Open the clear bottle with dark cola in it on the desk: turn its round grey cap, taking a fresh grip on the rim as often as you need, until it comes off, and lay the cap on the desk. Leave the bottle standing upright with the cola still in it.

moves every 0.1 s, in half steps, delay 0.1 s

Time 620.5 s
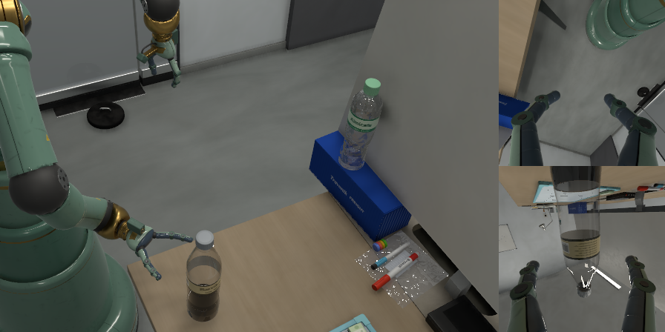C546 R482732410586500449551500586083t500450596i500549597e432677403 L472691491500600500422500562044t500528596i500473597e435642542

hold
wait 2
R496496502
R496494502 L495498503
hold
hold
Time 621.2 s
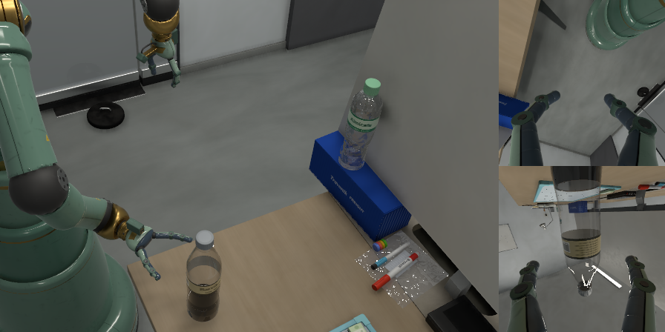C546 R482732410586500448552500586083t500450596i500549597e432678403 L472691491500600500422500562044t500528596i500473597e435642543

R498498501t500501500i500499500
R508498494t500504501i500496501
R523496487t500514504i500479505
R535496481t500504501i500496501
R543494475t500510502i500484502
R548494470t500495497i500506496
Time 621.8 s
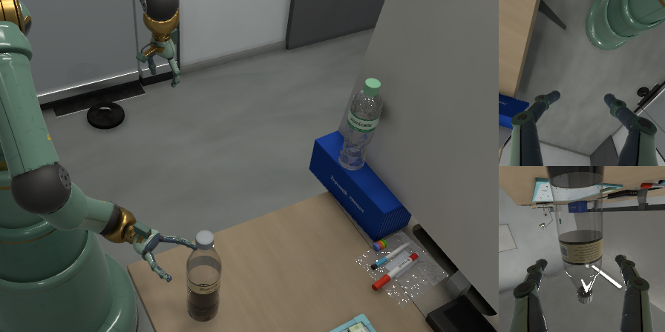C546 R487732407586500448552500586067t500460599i500538600e434677403 L472691491500600500422500562044t500528596i500473597e435642543

R550496469t500498498i500504497
R543496475t500499497i500505497
R534496479t500504499i500499499
R523498484t500506499i500497499
R515498490t500506500i500496500
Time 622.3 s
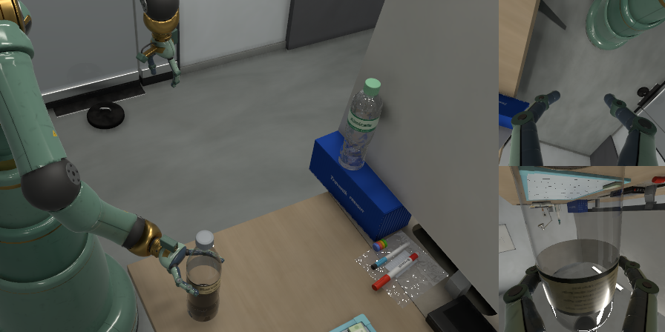C546 R500731400586500448552500586069t500460596i500539597e437676404 L472691491500600500422500562044t500528596i500473597e435642543

R506498495t500504500i500496500
Ri500495500
Ri500495500
Rt500502500i500495500
Ri500495500
Rt500498500i500495500
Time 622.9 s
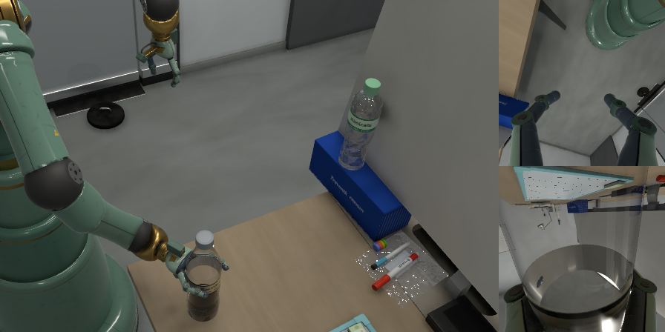C546 R502731398586500448552500586055t500466596i500532597e438676405 L472691491500600500422500562044t500528596i500473597e435642543

Rt500497500i500495500
Ri500495500
R498496501i500495500
Ri500495500
Ri500495500
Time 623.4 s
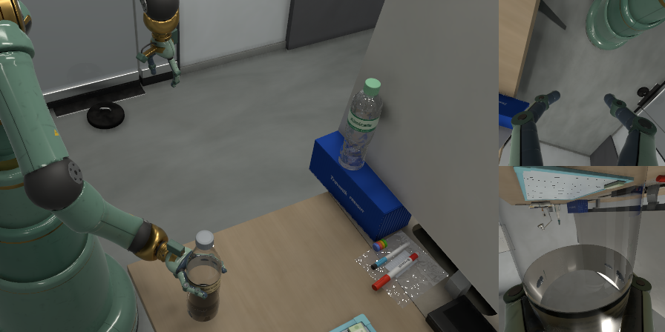C546 R502731398586500448552500586050t500464596i500525597e438676405 L472691491500600500422500562044t500528596i500473597e435642543

Ri500498500
R496496502t500516499i500484495
R496486506t500529495i500470486
R495476513t500534490i500463477
R491472531499496498500t500528492i500464478
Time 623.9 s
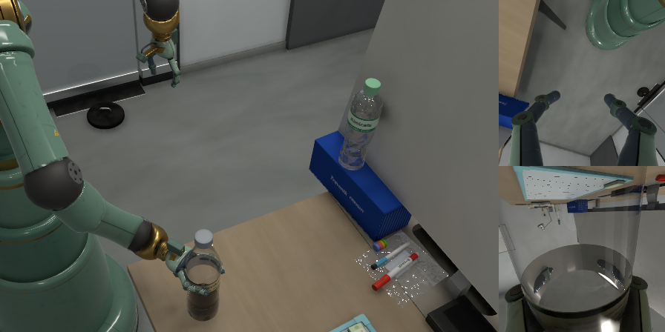C546 R502730399586500448552500586038t500471596i500520596e438676404 L472691491500600500422500562044t500528596i500473597e435642543

R483474553499492498500t500524493e508488494
R479480572500490500500t500523494i500466481
R475486587500488500500
R473492595500484500500
R472496598500482500500 L496498500
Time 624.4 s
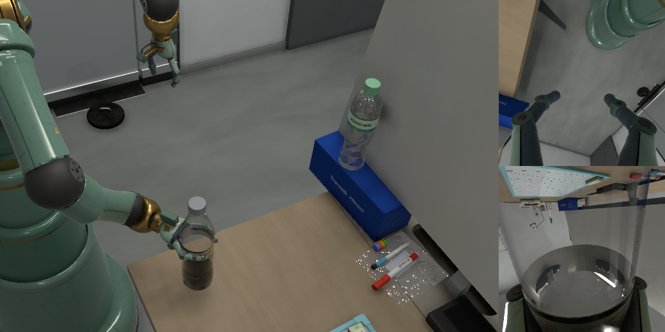C546 R498725414589500455545500589034t500474595i500518595e438674403 L472691491500600500422500562044t500528596i500473597e435643543

R471498601499480498500
R471498601499480498500
R470500599500480500500
R470500599500480500500e504528536
R473498600500480500500
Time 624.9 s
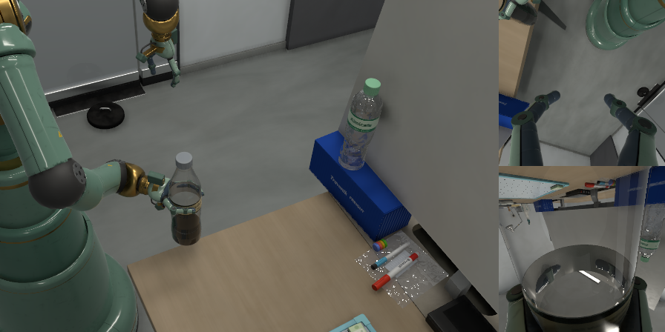C546 R491725442596500471529500596034t500474595i500518595e437682410 L471691491500600500422500562044t500528596i500473597e435642543

R473498600500478500500
R471500601500478500500
R470500599500478500500
R473500595500480500500
R474500590500480500500
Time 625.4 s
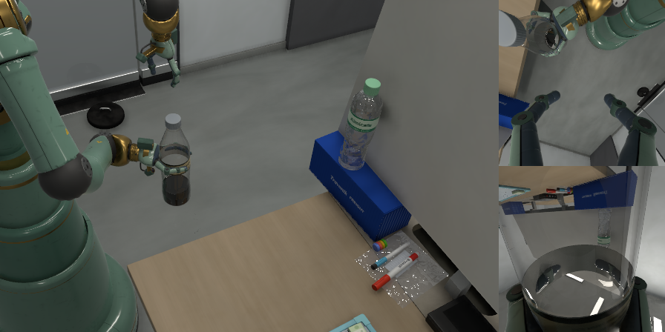C546 R484726469600500490510500600034t500474595i500518595e437690421 L471691491500600500422500562044t500528596i500473597e435642543

R476500580499482498500
R480498565499486498500e505512538
R483498548498488501500
R490498534500492500500
R493498519500496500500
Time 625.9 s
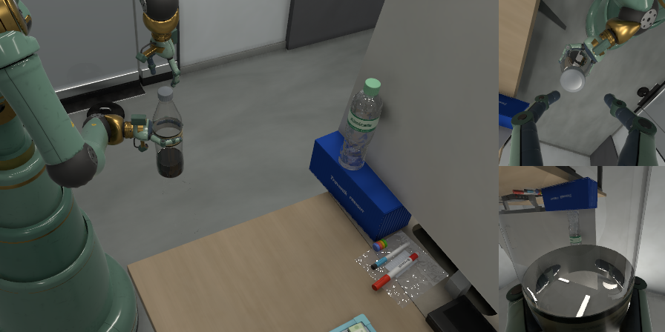C546 R478726489600499505495500600034t500474595i500518595e437695432 L471691491500600500422500562044t500528596i500473597e435642542

hold
hold
hold
L498510501
L500522500
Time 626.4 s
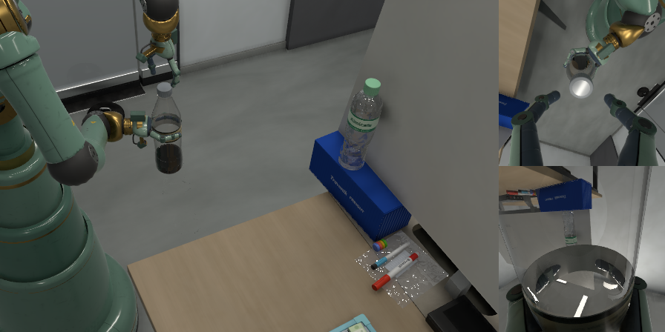C546 R478726491600499507493500600034t500474595i500518595e437695433 L471691491500600500422500562044t500528596i500473597e435642542

L499526498
L498526501t500495501i500505500
L496522502
L496516502t500495500i500505500
L496508502t500495500i500505500
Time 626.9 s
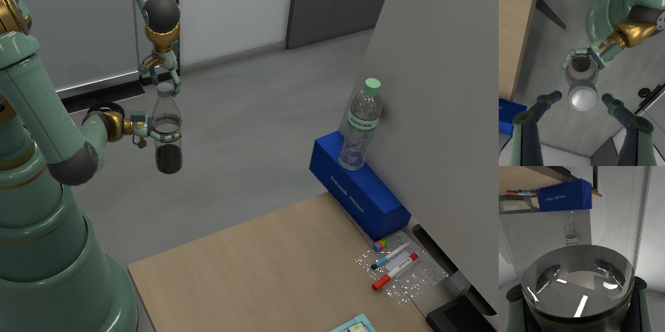C546 R478726491600499507493500600034t500474595i500518595e437695433 L472698490500600500422500562038t500525597i500476597e435646541

Lt500495500i500505500
Lt500495500i500505500
Lt500495500i500505500
Lt500494498i500508498
Lt500483494i500524490
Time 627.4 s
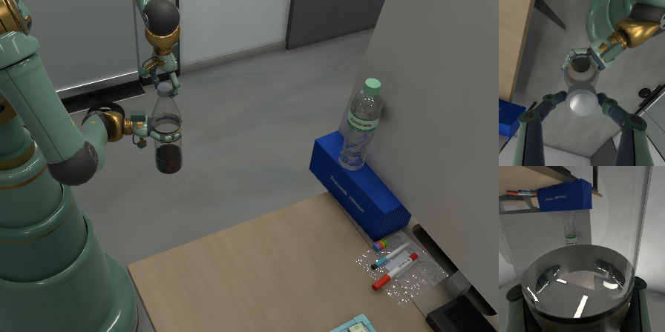C546 R478726491600500507493500600034t500474595i500518595e437695433 L472699491500600500422500562028t500519597i500481597e435647541

Lt500474487i500535478
Lt500472485i500537474
L497498499500494500500t500472484i500537474
L497498499500456500500
L496498502500416500500
